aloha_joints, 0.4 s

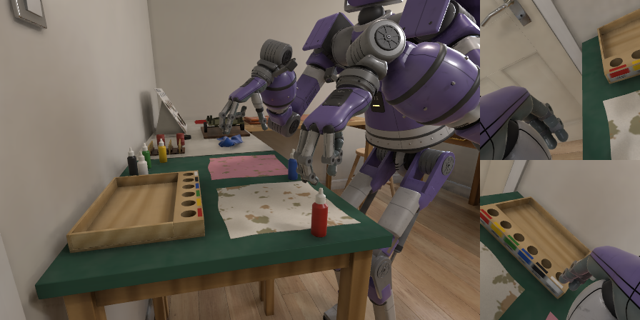R joints 62 4 -33 120 1 -115 34, 494 -31 149, 0 0 -100, 100 0 0, 96, tips 15 -12 123, 23 106 124, 6 106 125, -10 40 66. L joints 48 43 -9 120 30 -95 36, 507 299 118, 0 0 -100, -97 -22 0, 42, tips 15 -18 124, 23 -75 125, 6 -75 125, -10 -40 66. Torso joints 398. Base. Camera 797 637 259, -38 -89 -26, -92 40 -3
[0.841, 0.744, -0.154, 2.095, 0.516, -1.650, 0.626, 0.44, 0.015, -0.018, 0.124, 0.023, -0.075, 0.125, 0.006, -0.075, 0.125, -0.010, -0.040, 0.066, 1.084, 0.070, -0.578, 2.093, 0.025, -2.000, 0.592, 1.00, 0.015, -0.012, 0.123, 0.023, 0.106, 0.124, 0.006, 0.106, 0.125, -0.010, 0.040, 0.066, 0.398, 0.000, 0.000, 0.000]

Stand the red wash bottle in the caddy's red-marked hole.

[0.826, 0.744, -0.150, 2.094, 0.510, -1.637, 0.628, 0.44, 0.015, -0.018, 0.124, 0.024, -0.075, 0.126, 0.006, -0.075, 0.125, -0.010, -0.041, 0.066, 1.084, 0.070, -0.578, 2.093, 0.025, -2.001, 0.592, 1.00, 0.015, -0.012, 0.123, 0.023, 0.106, 0.124, 0.006, 0.106, 0.125, -0.010, 0.040, 0.066, 0.398, 0.000, 0.000, 0.000]
